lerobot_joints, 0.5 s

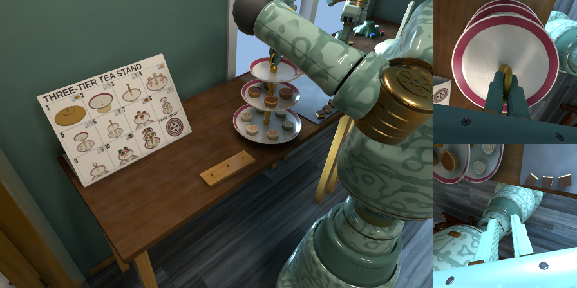R joints 104 84 -93 127 144 -96 62, 327 -287 294, -8 42 -91, 15 -89 -42, 18. L joints 112 0 -102 80 138 -97 10, 446 -56 293, 0 0 -100, -99 12 0, 7. Torso joints 375. Base. Camera 4 751 752, 48 -57 -67, -76 -65 0
{"right_j1.pos": 103.8, "right_j2.pos": 84.1, "right_j3.pos": -93.2, "right_j4.pos": 127.2, "right_j5.pos": 144.0, "right_j6.pos": -96.1, "right_j7.pos": 61.7, "right_grip.pos": 17, "left_j1.pos": 111.6, "left_j2.pos": 0.5, "left_j3.pos": -102.4, "left_j4.pos": 80.5, "left_j5.pos": 138.2, "left_j6.pos": -97.5, "left_j7.pos": 9.8, "left_grip.pos": 6, "t1.pos": 374.9, "forward.pos": 0.0, "left.pos": 0.0, "turn_left.pos": 0.0}

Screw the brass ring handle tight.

{"right_j1.pos": 103.8, "right_j2.pos": 84.1, "right_j3.pos": -93.2, "right_j4.pos": 127.2, "right_j5.pos": 144.1, "right_j6.pos": -96.1, "right_j7.pos": 61.6, "right_grip.pos": 17, "left_j1.pos": 101.2, "left_j2.pos": 1.4, "left_j3.pos": -89.0, "left_j4.pos": 80.1, "left_j5.pos": 133.0, "left_j6.pos": -112.8, "left_j7.pos": -48.2, "left_grip.pos": 0, "t1.pos": 374.8, "forward.pos": 0.0, "left.pos": 0.1, "turn_left.pos": 0.0}
